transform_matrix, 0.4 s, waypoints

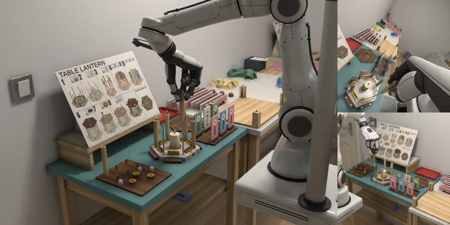R 480 48 262, 0 -1 -100, -17 -99 1, 6, tips 21 52 176, 34 78 178, 9 82 178, -13 56 88, -28 54 80. Base. Camera -338 1160 720, 58 -73 -35, -79 -61 -3
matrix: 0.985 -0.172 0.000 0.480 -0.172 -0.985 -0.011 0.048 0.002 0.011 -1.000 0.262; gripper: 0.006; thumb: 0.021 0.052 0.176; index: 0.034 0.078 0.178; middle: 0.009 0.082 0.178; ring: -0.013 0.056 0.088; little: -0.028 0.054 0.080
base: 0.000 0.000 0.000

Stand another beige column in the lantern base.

matrix: 0.985 -0.171 -0.010 0.481 -0.172 -0.984 -0.042 0.049 -0.003 0.043 -0.999 0.253; gripper: 0.000; thumb: 0.023 0.062 0.174; index: 0.033 0.073 0.177; middle: 0.009 0.077 0.176; ring: -0.014 0.057 0.087; little: -0.027 0.054 0.080
